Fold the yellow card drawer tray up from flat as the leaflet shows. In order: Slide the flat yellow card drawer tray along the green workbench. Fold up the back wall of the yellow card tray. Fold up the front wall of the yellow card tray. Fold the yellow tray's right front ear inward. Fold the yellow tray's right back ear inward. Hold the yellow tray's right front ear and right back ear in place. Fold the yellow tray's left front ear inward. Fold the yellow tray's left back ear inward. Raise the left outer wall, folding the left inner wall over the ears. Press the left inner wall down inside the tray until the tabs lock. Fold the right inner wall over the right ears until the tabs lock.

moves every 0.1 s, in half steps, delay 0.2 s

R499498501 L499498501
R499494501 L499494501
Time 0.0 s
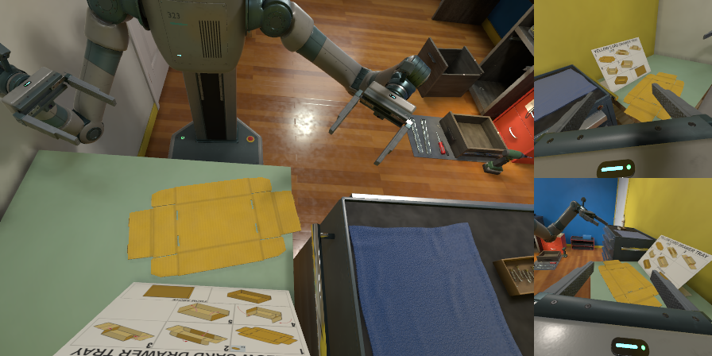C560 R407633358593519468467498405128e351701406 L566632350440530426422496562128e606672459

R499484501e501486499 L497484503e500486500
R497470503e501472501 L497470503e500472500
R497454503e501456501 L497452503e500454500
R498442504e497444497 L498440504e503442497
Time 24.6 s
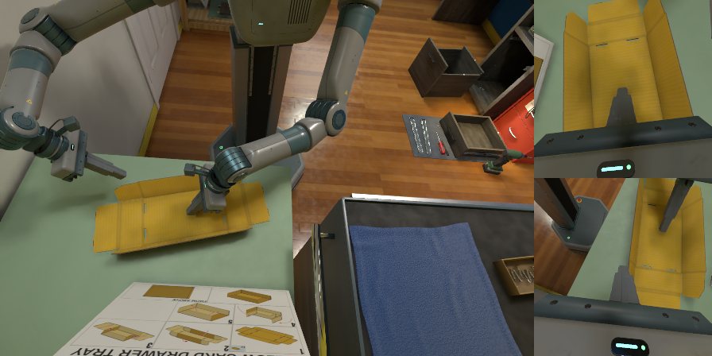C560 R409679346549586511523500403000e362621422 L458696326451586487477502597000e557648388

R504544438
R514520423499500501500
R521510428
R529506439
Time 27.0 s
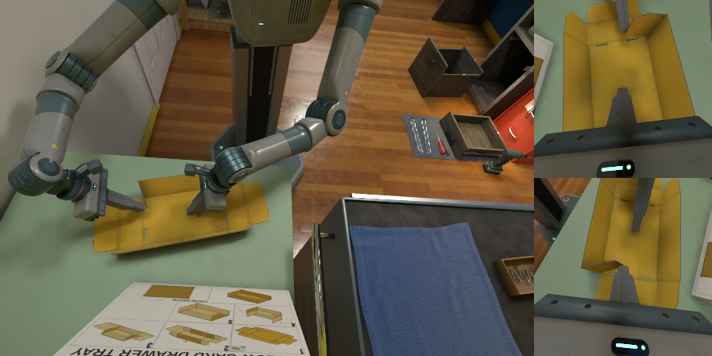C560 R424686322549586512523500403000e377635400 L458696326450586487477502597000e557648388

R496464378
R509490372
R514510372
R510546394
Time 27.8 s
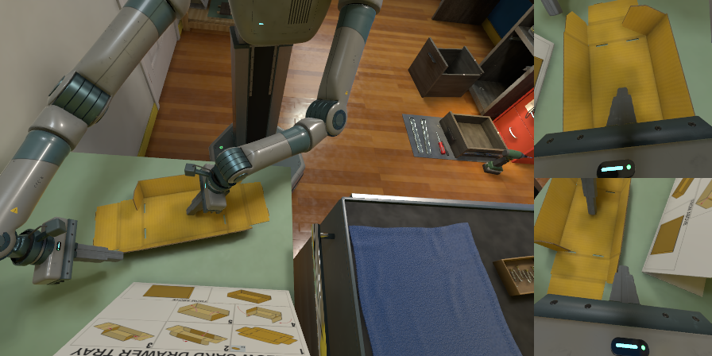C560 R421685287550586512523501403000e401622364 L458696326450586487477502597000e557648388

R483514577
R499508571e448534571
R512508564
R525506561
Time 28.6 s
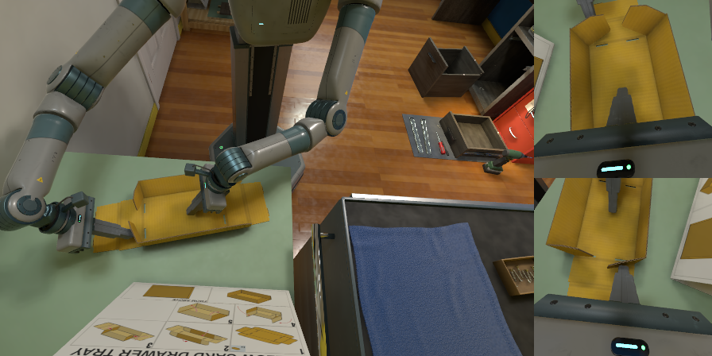C560 R421691307548587511523500403000e387632383 L458696326450586487477502597000e557648388

R566508508
R566512492
R561512481
R548510476
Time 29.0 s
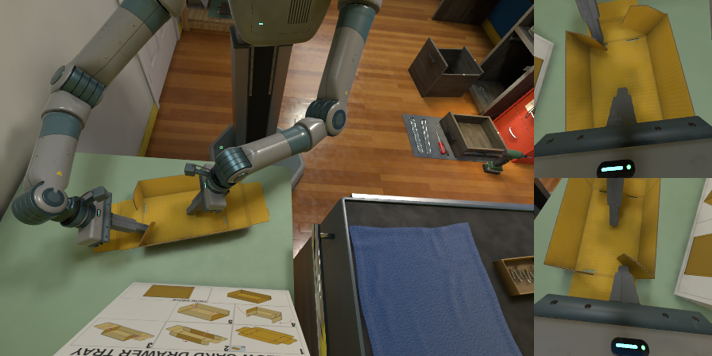C560 R431692310549587511523500403000e386634387 L458696326450586487477502597000e557648388

R534508478
R521504484
R506500495
R480488523
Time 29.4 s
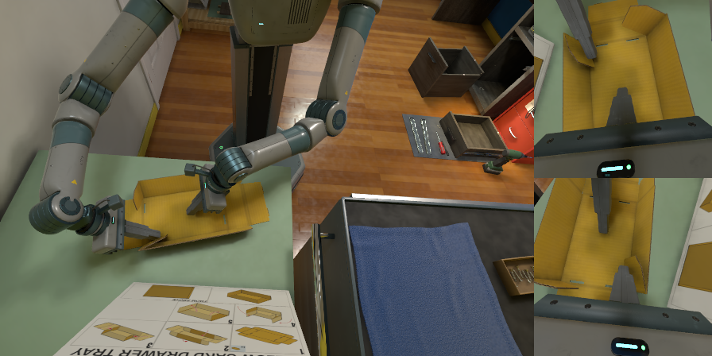C560 R438694306549586512523500403000e391637383 L458696326450586487477502597000e557648388

R453472550499500501500e452490545
R424452559497500511500
R415434555495500521500
R427418541493500531500
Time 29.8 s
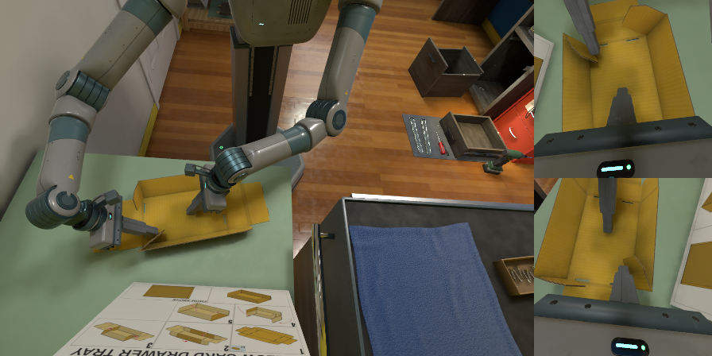C560 R435692310548587511523500403000e389636385 L458696326450586487477502597000e557648388

R447414531492500536540
R473428524492500536540
R492450518494500532540
R504478513496500522540
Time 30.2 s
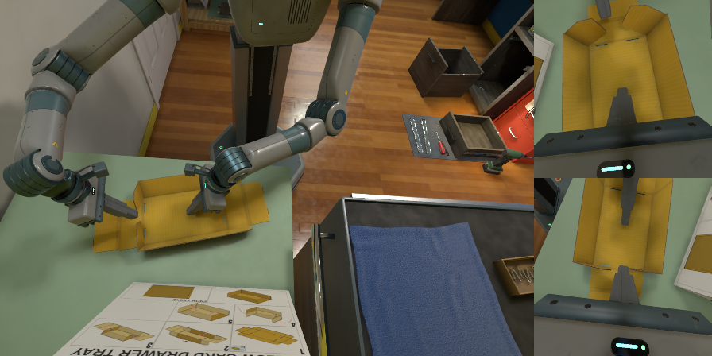C560 R423679316533594507523499403012e377627392 L458696326450586487477502597000e557648388

R507496507498500513540
R505514503500500506540
R501524501501498501540
R501528501500498500520
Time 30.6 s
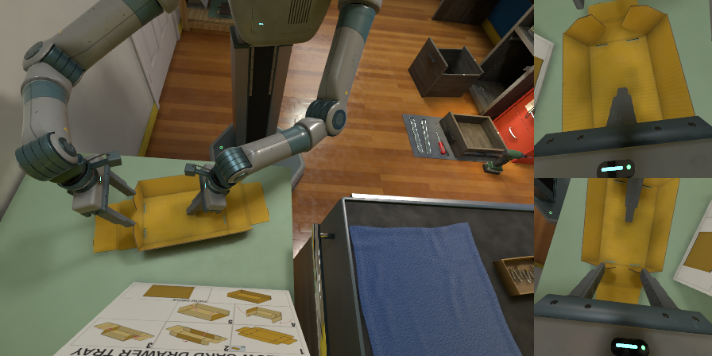C560 R423675318521598504522499403094e375623392 L458696326450586487477502597000e557648388

R501528501
R501522501500500500500
R501518501
R501516501
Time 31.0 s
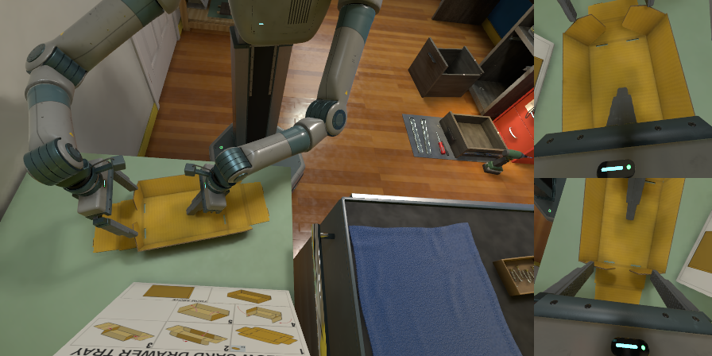C560 R423680318520598505523500403128e376625392 L458696326450586487477502597000e557648388

R501518501500500500481 L503514503
R504522502 L513480512503500497500
R504522502500500500482 L530438524
R507526505 L551406543504500499500
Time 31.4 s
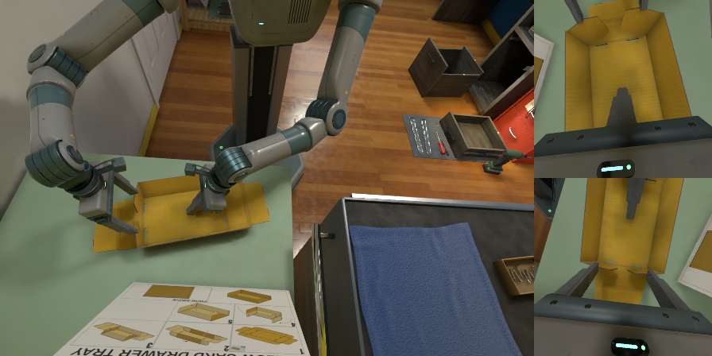C560 R423680318520598505523500403108e376625392 L458696326450586486477502597000e557648388

R508522506500500500485 L567392561e571506496
R508526506 L582412580e580520509
R507522505500500500491 L587434594e585530520
R505528506501500501500 L589460606e587538532
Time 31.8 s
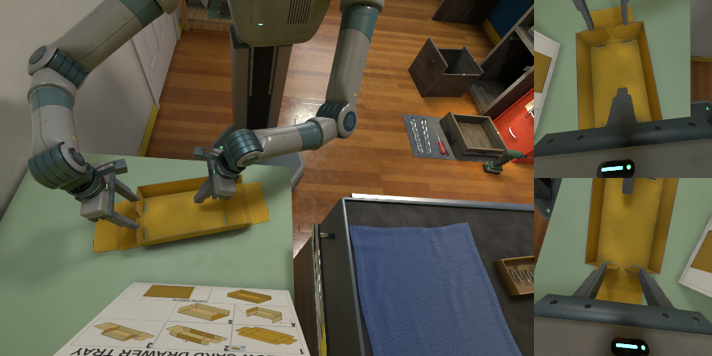C560 R424682318521598504523499403073e376626393 L466683333451586488477501597000e565648387

R504526504 L587478613e585542542
R504526504 L576492604e574540544
R504526504 L562498587
L539500556
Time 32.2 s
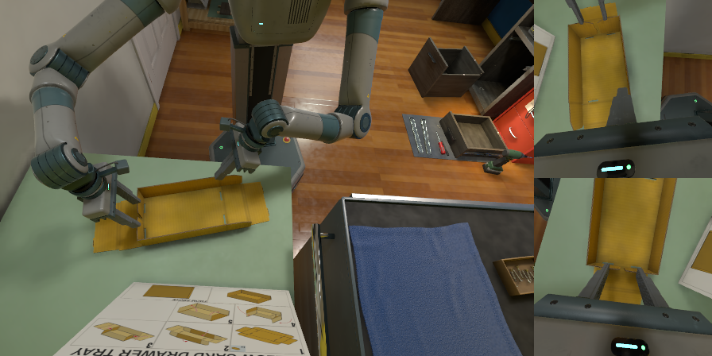C560 R424683318521598504523499403061e376626393 L480677350451586487476501597000e579654392

L521500530
L508500512
hold
hold
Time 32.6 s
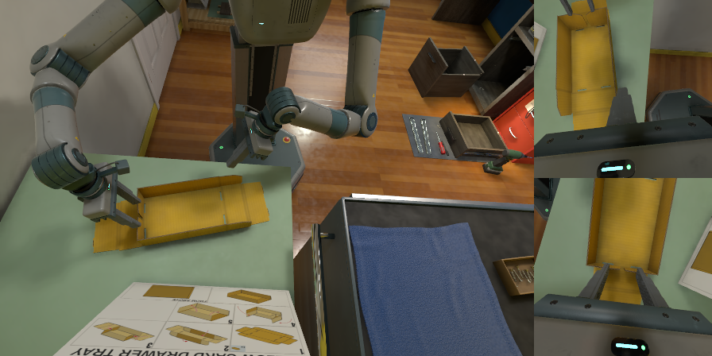C560 R424683318521598504523499403060e377626393 L486677359451586488477500597000e587658397

hold
hold
hold
L500500497
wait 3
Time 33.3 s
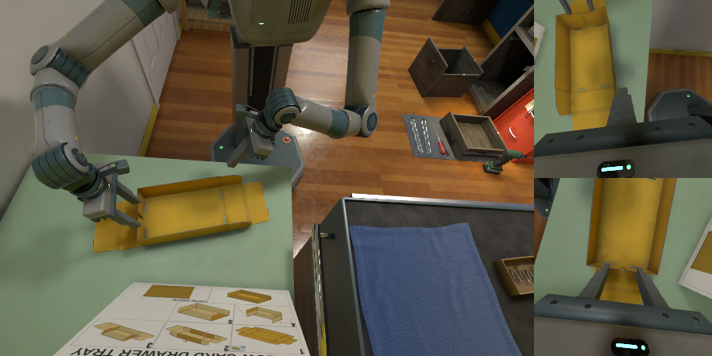C560 R424683318521598504523499403060e377626393 L486677359451587488477500597000e587658397

L501518501
L504538504
L506566510
L509576508
L515564487
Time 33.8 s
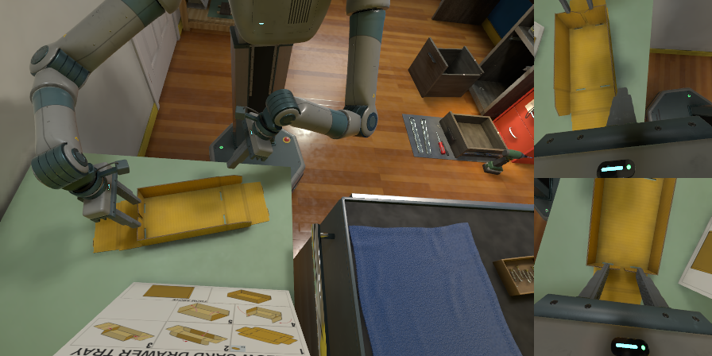C560 R424683318521598504523499403060e376626393 L487679359451587488477500597000e588659398

L521542457
L518522442
L514512437e497484481
L502506436e486484478
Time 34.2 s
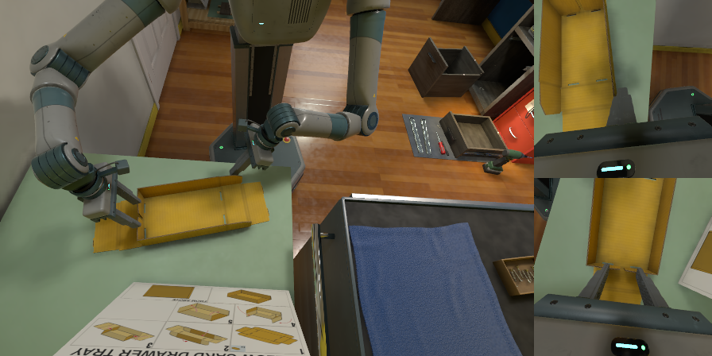C560 R424683318521598504523499403061e377626393 L489689357451587489477500597000e591662402

L492504437
L478502442
L468502449
L456500459
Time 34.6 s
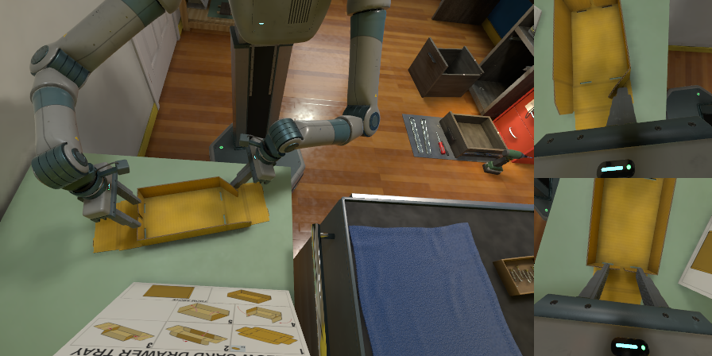C560 R424683318521598504523499403060e376626393 L489691347451587489477500597000e590659398

L448500469
L440504484
L437508495
L437512511
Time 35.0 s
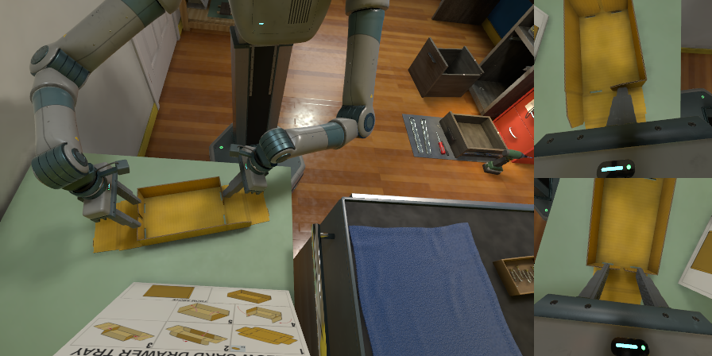C560 R424683318521598504523499403060e376626393 L483692340451587489477499597000e583656394

L442514519
L455512524
L467508524
hold
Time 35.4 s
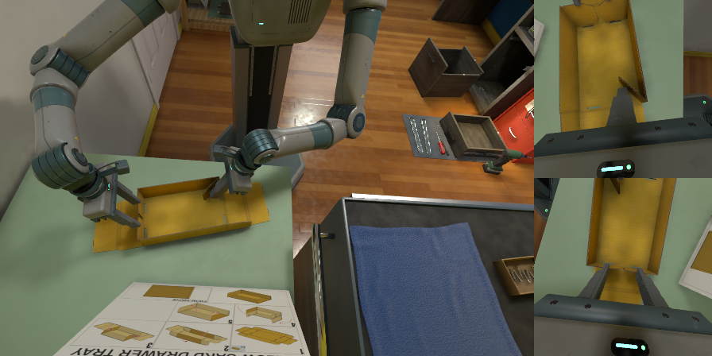C560 R424683318521598504523499403060e376626393 L473693340451587489477500597000e574655393

L497500505e494504505
L526484485e513494494
L557464462e534484484
L583446452
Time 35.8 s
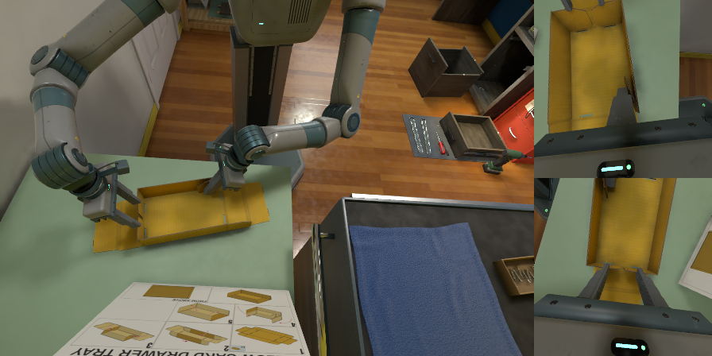C560 R424683318521598504523499403061e376626393 L469694343451587488477500597000e572656394

L593436454
L589430450
L581432438
L570446419
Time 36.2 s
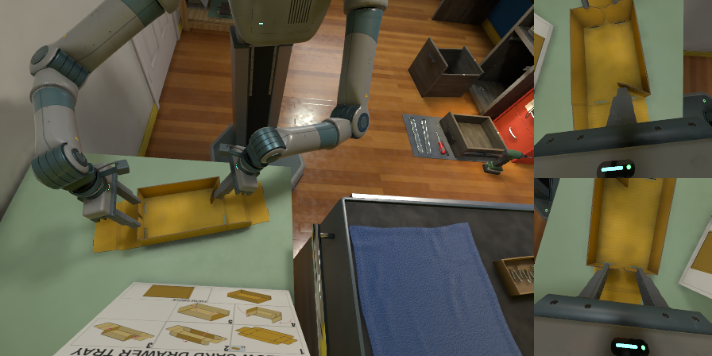C560 R424683318521598504523499403061e376626393 L480687337451586488477500597000e579653391

L559466401
L552492392e499452463
L546516395e489460470
L537552419e487484488
